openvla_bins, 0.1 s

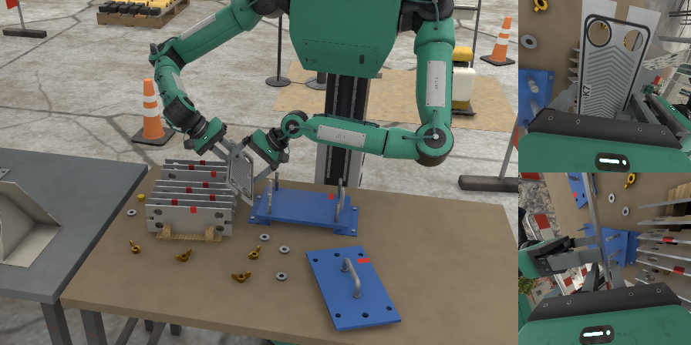R -81 -47 1558, 70 61 38, -71 60 37, 22. L -47 -12 1539, -71 60 37, -70 -60 -38, 99. Base. Camera 1879, 1 -85 -53

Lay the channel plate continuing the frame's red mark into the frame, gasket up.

120 124 125 126 123 128 50 129 128 129 127 131 129 207 128 128 128
